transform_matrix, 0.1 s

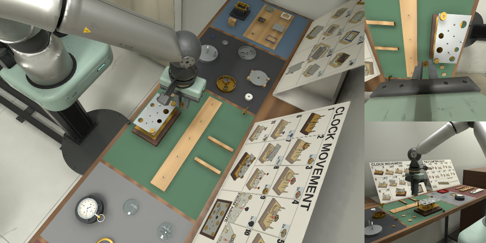R 497 95 952, 0 0 -100, -99 -13 -1, 14. Base. Camera 693 -234 1586, -23 39 -89, 85 53 1
matrix: 0.134 -0.991 0.005 0.497 -0.991 -0.134 0.003 0.095 -0.002 -0.005 -1.000 0.952; gripper: 0.014
base: 0.000 0.000 0.000

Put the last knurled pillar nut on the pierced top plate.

matrix: 0.418 -0.908 -0.003 0.466 -0.908 -0.418 0.009 0.077 -0.009 -0.001 -1.000 0.961; gripper: 0.000
